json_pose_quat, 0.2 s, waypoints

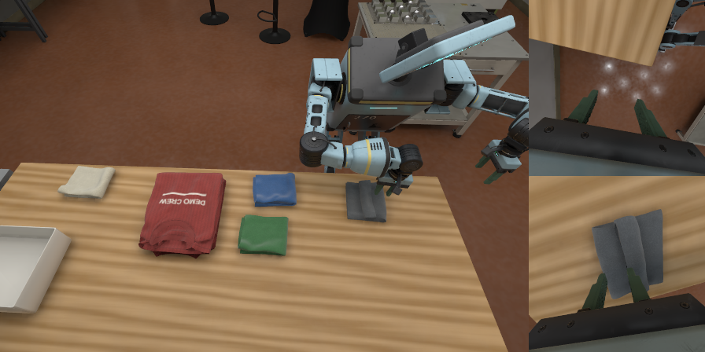R 449 -20 87, -1 -6 -100, -9 -99 7, 36. L 401 337 162, 1 -1 -100, -100 3 -1, 66. Base. Camera 1040 -453 981, -59 -3 -81, -3 100 -1
{"right": {"position": [0.449, -0.020, 0.087], "rotation": [0.033, 0.998, -0.045, -0.004], "gripper": 0.036}, "left": {"position": [0.401, 0.337, 0.162], "rotation": [0.001, -0.698, 0.716, -0.005], "gripper": 0.066}, "base": [0.000, 0.000, 0.000]}

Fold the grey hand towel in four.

{"right": {"position": [0.449, -0.020, 0.082], "gripper": 0.008}}
